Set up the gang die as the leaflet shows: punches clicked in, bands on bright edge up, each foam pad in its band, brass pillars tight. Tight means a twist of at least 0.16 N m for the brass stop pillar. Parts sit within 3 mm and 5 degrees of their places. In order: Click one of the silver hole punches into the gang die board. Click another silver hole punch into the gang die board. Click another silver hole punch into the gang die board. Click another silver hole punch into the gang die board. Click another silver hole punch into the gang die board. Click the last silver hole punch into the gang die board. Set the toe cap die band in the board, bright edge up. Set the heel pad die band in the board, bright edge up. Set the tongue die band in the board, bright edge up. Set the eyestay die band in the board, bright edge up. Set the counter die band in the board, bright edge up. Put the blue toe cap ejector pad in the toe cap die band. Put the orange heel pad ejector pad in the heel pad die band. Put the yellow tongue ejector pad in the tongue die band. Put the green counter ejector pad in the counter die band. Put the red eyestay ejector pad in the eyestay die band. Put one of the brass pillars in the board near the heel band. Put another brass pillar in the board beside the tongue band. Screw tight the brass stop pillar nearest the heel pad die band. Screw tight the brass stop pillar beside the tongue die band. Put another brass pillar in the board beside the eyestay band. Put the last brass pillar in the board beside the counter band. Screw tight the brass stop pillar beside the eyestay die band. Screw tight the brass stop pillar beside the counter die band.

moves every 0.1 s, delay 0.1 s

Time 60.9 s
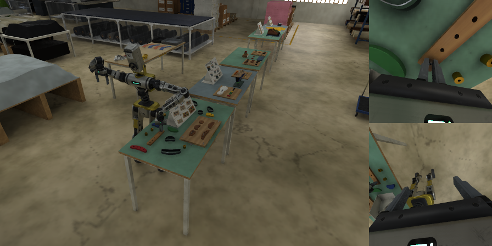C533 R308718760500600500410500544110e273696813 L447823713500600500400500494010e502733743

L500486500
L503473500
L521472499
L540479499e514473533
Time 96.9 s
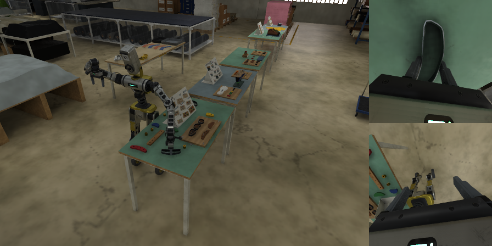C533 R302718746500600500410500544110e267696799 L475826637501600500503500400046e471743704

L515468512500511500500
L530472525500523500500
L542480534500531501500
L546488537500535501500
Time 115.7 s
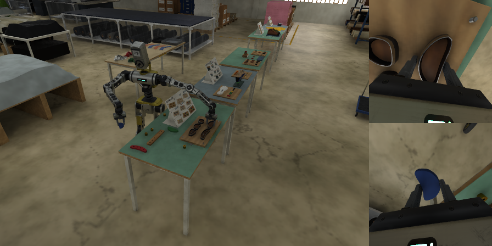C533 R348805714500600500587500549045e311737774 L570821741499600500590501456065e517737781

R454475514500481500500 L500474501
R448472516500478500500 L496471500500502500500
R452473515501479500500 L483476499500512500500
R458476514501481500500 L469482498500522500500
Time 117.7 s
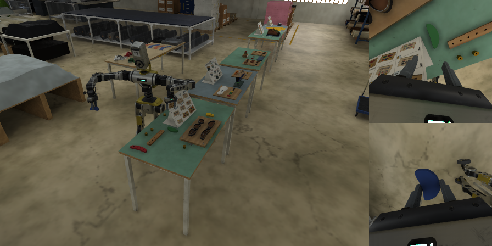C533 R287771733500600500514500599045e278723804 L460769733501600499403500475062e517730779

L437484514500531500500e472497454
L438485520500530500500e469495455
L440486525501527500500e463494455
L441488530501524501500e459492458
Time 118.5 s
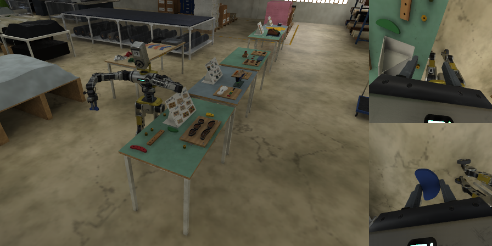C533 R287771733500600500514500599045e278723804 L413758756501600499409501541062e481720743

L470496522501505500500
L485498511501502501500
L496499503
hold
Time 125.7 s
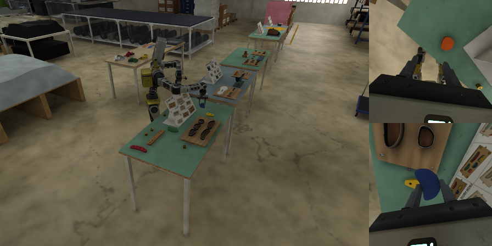C533 R547790776500600500400500503045e480731752 L488797880499600501506501400062e479739951

R483523442500516500500 L517549466
R483523441499516500500 L514541472
R483524441499516500500 L510531480
R484524442500515500500 L506517489
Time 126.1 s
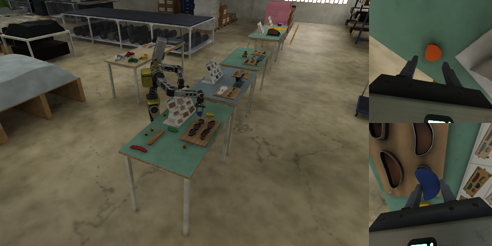C533 R540800751499600500404499527045e469732746 L493815868499600501506501400062e481749938

R484523445500514500500
R487522457499512500500
R492520472499508499500
R497513487
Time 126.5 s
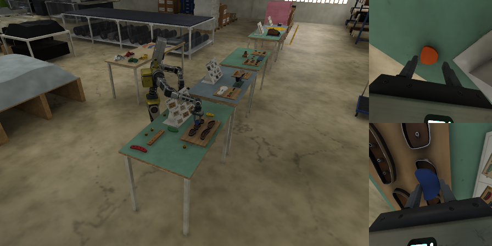C533 R534810732500600500410500543045e467733745 L494816867500600500506500400062e481749937

R499505496500501500500
R500500500
hold
hold
R500502501
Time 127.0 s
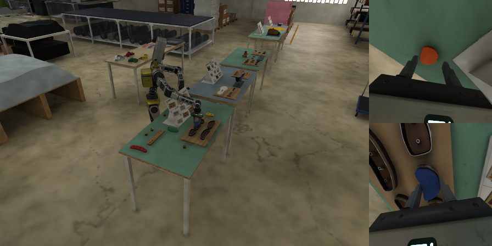C533 R534811731500600500410500544045e467734745 L494816867500600500506500400062e481749937

R500505502
R500507501
R500509500
R500509500
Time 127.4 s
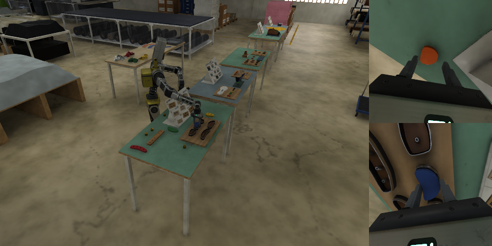C533 R534814731500600500410500544045e468734745 L494816867500600500506500400062e481749937

R500508500
R500506500
R500503500500500500514
R500501500500500500508
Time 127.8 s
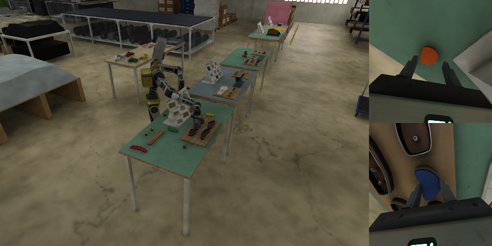C533 R534816731500600500410500544059e469735746 L494816867500600500506500400062e481749937

hold
hold
R500497500
R500485500
R501475503500503500500
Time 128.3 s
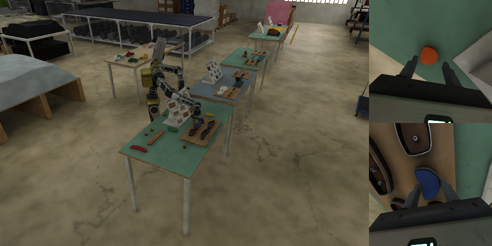C533 R534815731500600500410500544053e468734745 L494816867500600500506500400062e481749937

R511482521500514500500
R523495541500527500511e518500507
R532502554500535500500e528499513
R533502557500538500500e533503518
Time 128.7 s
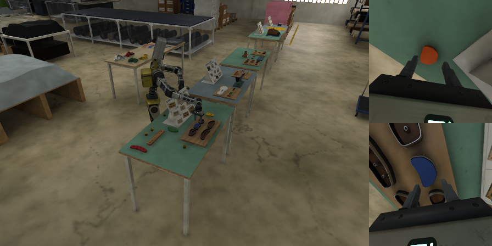C533 R541809743500600500426500567064e474734748 L494816867500600500506500400062e481749937

R533502558500539500500e533504521
R532503559500539500500
R533502559500539500500
R533502558500539500500
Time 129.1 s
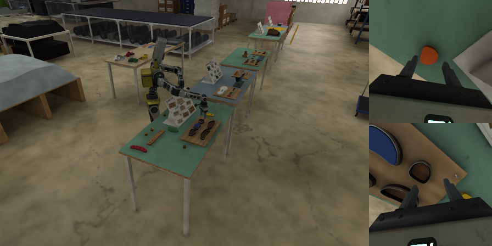C533 R555810769500600500475500597064e489735759 L494816867500600500506500400062e481749937

R532504557500539500500
R530505554500536499500
R524510542500529499500
R516514529500520499500
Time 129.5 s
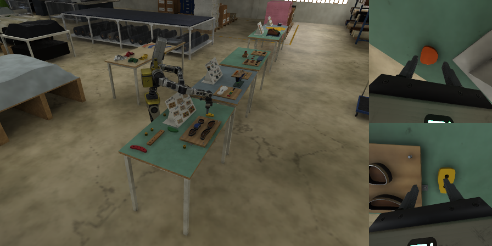C533 R568812793500600500529500596064e502739776 L494816867500600500506500400062e481749937

R508511515500510500500
hold
hold
hold
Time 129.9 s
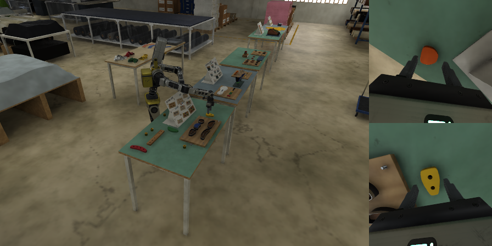C533 R571816798499600500542500591064e504741781 L494816867500600500506500400062e481749937

hold
R501510500 L500510502500501500500
R501520500 L500519503500502500500
R501520501 L500519503
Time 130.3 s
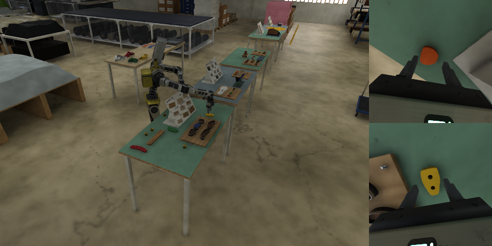C533 R571819798500600500541500591064e505743783 L494819867500600500504500400062e481751937

R501514500 L501514501
R500508500 L500508500
R500503500500500499483 L500503500500500500482
R500500500
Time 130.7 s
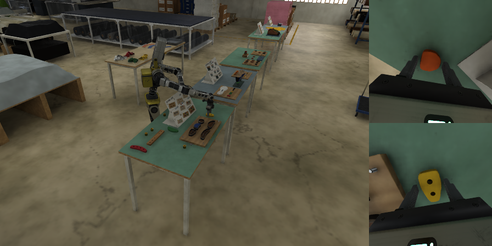C533 R572824798500600500541500591064e505745784 L494824868500600500504500400056e480753937

R500500500500500500500
R500500500 L500500500
R500498500 L500497500500500500493
R500485500500500500493 L500481500500500500504
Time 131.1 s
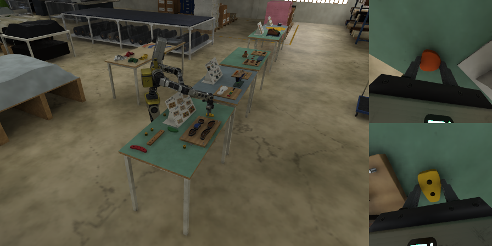C533 R572824798500600500541500591052e505745784 L494824868500600500504500400049e480753937

R498472497500502500504 L500463500e505479503
R490468482500509500500 L499458500e506474502
R481471464501517500500 L499464500e504479502
R474480451501524500500 L500479499e502490501
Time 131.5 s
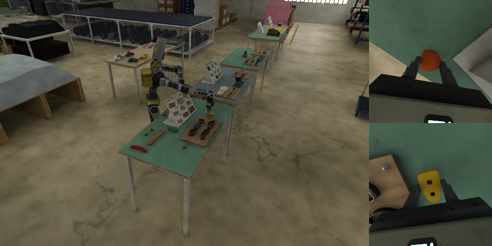C533 R569813793501600500549500587052e500738772 L494810868500600500504500400049e482744938

R470488445500528501500 L500493500
R469495442500529501500
R469498441500529500500
R469500441500529500500
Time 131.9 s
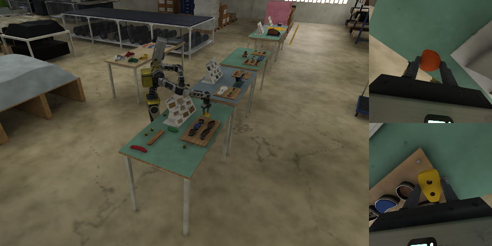C533 R556808769500600500581500559052e485735756 L494806868500600500504500400049e482743939

R469500442500529500500
R469500442500529501500
R469500441500529501500
R469500441500529500500
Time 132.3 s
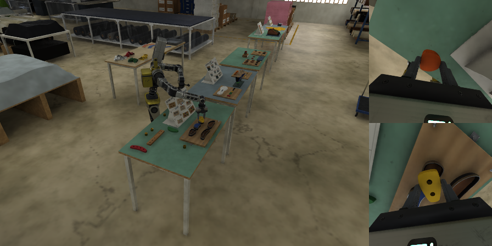C533 R543808743500600500598500519052e472734747 L494806868500600500504500400049e482743939

R469500441500529500500
R468500442500529500500
R470501444499528500500
R476505454499523500500
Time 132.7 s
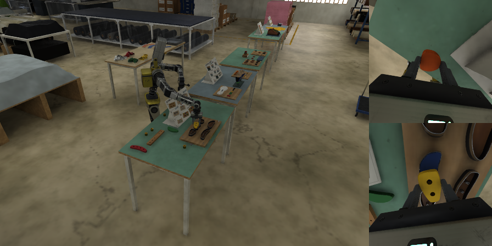C533 R527809715500600500595500470052e464733744 L494806868500600500504500400049e482743939

R483507468500516500500
R492505483500508500500
hold
hold
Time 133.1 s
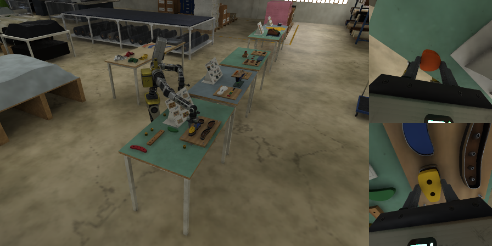C533 R523811706501600500590500456052e466734744 L494806868500600500504500400049e482743939

hold
R500503501
R500507502
R500509502
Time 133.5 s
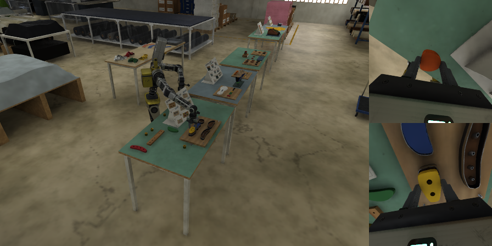C533 R523811706501600500590500456052e466734744 L494806868500600500504500400049e482743939

R500509500
R500509500
R500508500
R500505500
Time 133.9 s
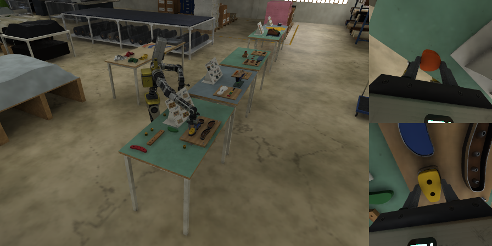C533 R523816706501600500590500456052e467736745 L494806868500600500504500400049e482743939

R500503500500500500514
R500501500500500500508
hold
hold
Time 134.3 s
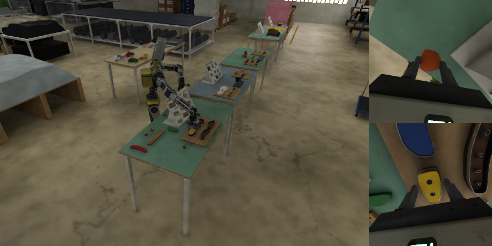C533 R523817706500600500590500456060e468736745 L494806868500600500504500400049e482743939

R500498500 L499499503
R500486500 L495493517500503500500
R498473501 L491486534500506500500
R486469510 L488482545500508500500
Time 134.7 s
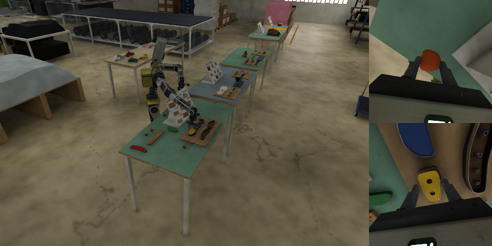C533 R523813706501600500590500456060e465734744 L493804873500600500501500400049e480741946

R473472519 L486481549501509500500
R463471524 L484480553501509500500
R457467529 L483478558500510501500
R454465532e438500498 L483477561500510501500
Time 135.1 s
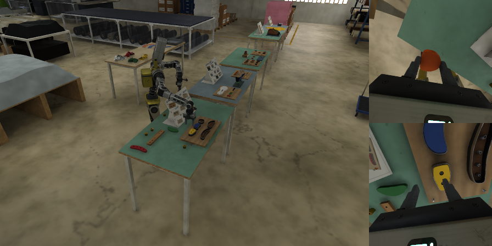C533 R511799714501600500590499456060e441727739 L486796895501600500487500401049e468735968

R453464532e442505504 L483476561501510500500
R453465532 L482477560501511500500
R453465532 L481477560501511501500
R458469529e459498513 L479477560500511501500
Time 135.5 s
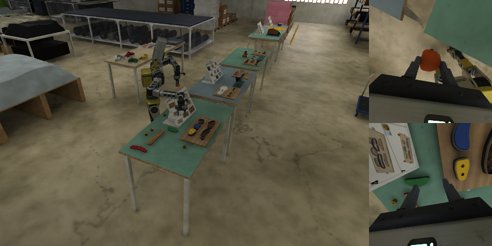C533 R490784728501600499590498456060e416727742 L478786921501600500472500404049e444729988

R467475523 L476476559500511501500
R480485514 L473476556501511501500
R492495506 L470476555501511500500
L465477553500511500500
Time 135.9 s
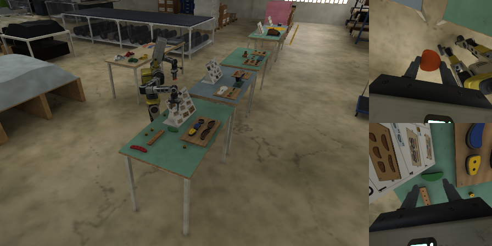C533 R478775736501600499590499456060e407727746 L467775946500600500457500410049e411728996

R500500500 L461477550500510501500
L458476547501510501500
L456476545501510501500e442513481
L453477543500510501500e445509477
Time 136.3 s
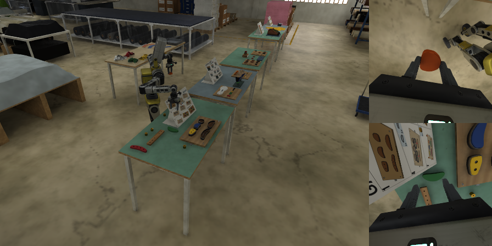C533 R478775736501600500590499456060e407727746 L450765967501600500443501418049e382732990

L452477541500509501500e448499473
L456479536500508501500e457490473
L465483528500506501500e468487476
L479489518501504501500e481488485
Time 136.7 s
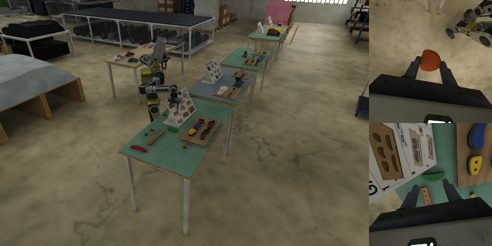C533 R478774736501600500590500456060e407727746 L431756983501600500433500426049e363729978

L492495508e493497495
Le500499500
hold
L500500500
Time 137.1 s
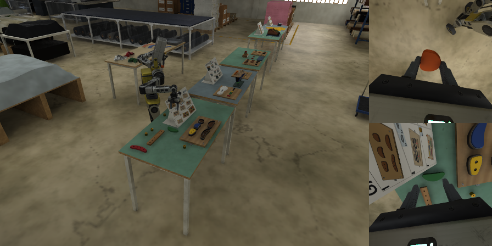C533 R478774736500600500590500456060e407727746 L427754986500600501431500427049e362728977

hold
B499500498
B497500489
B492500474
R498500499 B487500457
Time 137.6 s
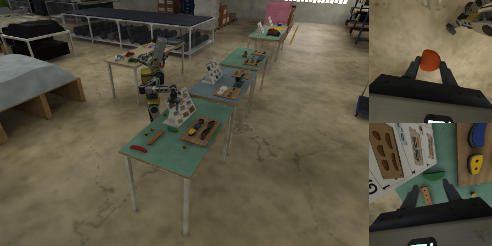C533 R475775735500600500589500454060e401727746 L429754986500600500430500429049e364728979

L500500499 B482501444
B480501436
B479501434
R500500500 B481501437
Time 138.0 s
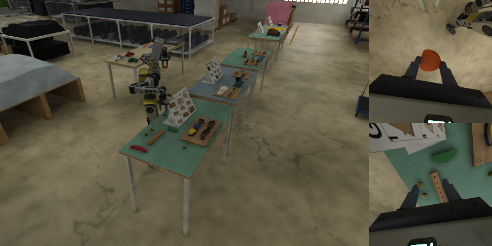C533 R443775725501600500579500439060e371727749 L442754980500600500419500442049e378728984

B483501445
B487501458
B492501474
R502500500 B498500489
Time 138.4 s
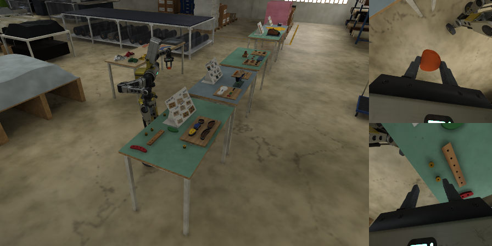C533 R415775720501600500569499428060e350727754 L452754973500600501411500455049e389728987

R503500500 L500500501 B500500491
B501500480
R499500500 L500500500 B500500465
R498500500 B500500452
